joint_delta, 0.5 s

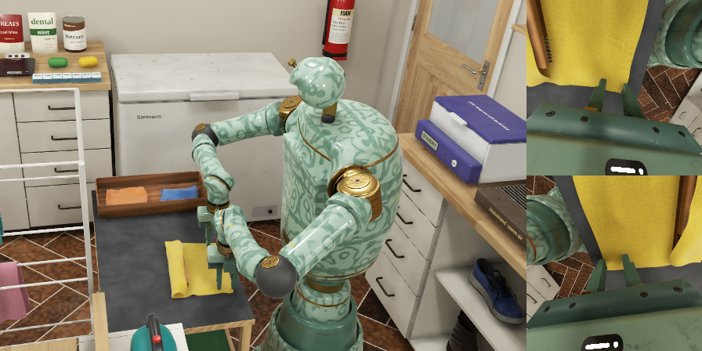R joints 72 29 -88 121 101 -113 41, 351 -76 23, 2 0 -100, 100 -4 2, 29. L joints 81 36 -98 123 99 -100 22, 359 116 22, 0 0 -100, -99 13 0, 29. Torso joints 318. Base. Camera 712 1371 1132, -28 -82 -50, -96 28 8

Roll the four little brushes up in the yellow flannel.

R485501498492480509488500 L486498497491482508493500 B500500500
